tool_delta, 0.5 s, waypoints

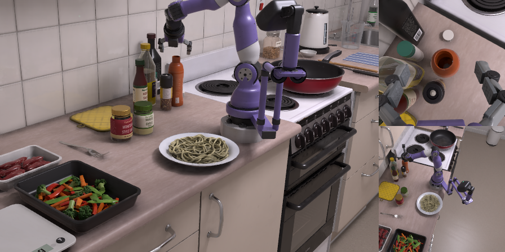R -37 415 1731, 3 76 65, 100 4 -9, 82. Camera 618, 1 37 93, 100 -3 0

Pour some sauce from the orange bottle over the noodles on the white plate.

R493502516498503496500
